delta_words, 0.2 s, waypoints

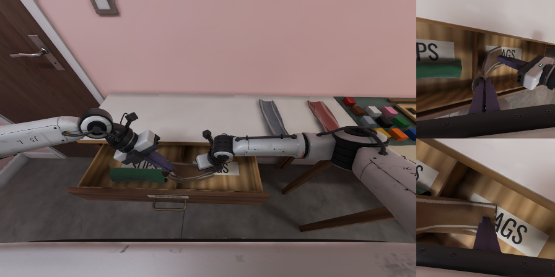R -6 588 280, -20 96 18, 93 13 35, 0. L -145 469 232, 47 88 -1, 87 -46 17, 3. Base. Head 0 52. Camera 1277, 0 79 61, 100 0 0

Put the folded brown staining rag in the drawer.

R right 17 down 2 near 6 tipnear 1 cw 3 open 4 L right 5 down 4 tipaway 0 open 2
